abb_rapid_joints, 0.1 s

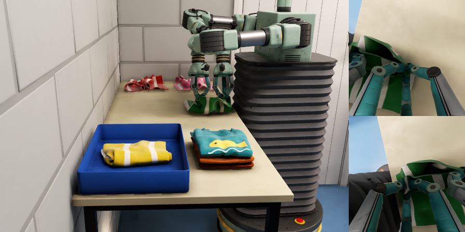R joints 97 7 -110 128 -126 62 -24, 302 88 86, -1 35 -94, 70 -67 -25, 5, tips 0 -10 144, 8 5 142, -12 6 142. L joints 88 14 -99 108 -141 128 93, 419 84 87, 2 35 -94, 71 65 25, 5, tips 0 9 144, 10 -5 142, -9 -7 142. Torso joints 328. Base. Camera 685 1628 506, -10 -94 -31, -100 10 1
T_ROB_R: MoveAbsJ [97.0,7.1,-110.5,127.7,-126.0,62.2,-24.5], vmax, fine, tool0;
T_ROB_R: g_MoveTo 5.3;
T_ROB_R: Set_thumb [0.0,-9.5,144.1];
T_ROB_R: Set_index [7.8,5.3,142.4];
T_ROB_R: Set_middle [-11.5,6.0,142.4];
T_ROB_L: MoveAbsJ [87.6,14.4,-98.8,108.3,-140.5,127.8,93.3], vmax, fine, tool0;
T_ROB_L: g_MoveTo 5.1;
T_ROB_L: Set_thumb [0.0,8.5,143.8];
T_ROB_L: Set_index [10.3,-5.4,142.1];
T_ROB_L: Set_middle [-8.9,-7.1,142.4];
Set_torso [328.2];
Set_base [0.0,0.0,0.0];

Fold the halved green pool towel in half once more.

T_ROB_R: MoveAbsJ [94.4,15.2,-110.6,134.0,-133.2,59.0,-22.4], vmax, fine, tool0;
T_ROB_R: g_MoveTo 27.7;
T_ROB_R: Set_thumb [0.0,17.4,124.6];
T_ROB_R: Set_index [-21.8,-12.6,114.2];
T_ROB_R: Set_middle [20.0,-12.0,115.6];
T_ROB_L: MoveAbsJ [90.0,6.0,-102.6,102.2,-139.8,131.8,92.8], vmax, fine, tool0;
T_ROB_L: g_MoveTo 27.6;
T_ROB_L: Set_thumb [0.0,-18.1,123.5];
T_ROB_L: Set_index [-19.8,11.3,116.0];
T_ROB_L: Set_middle [20.9,12.5,114.8];
Set_base [0.0,-0.1,0.0];
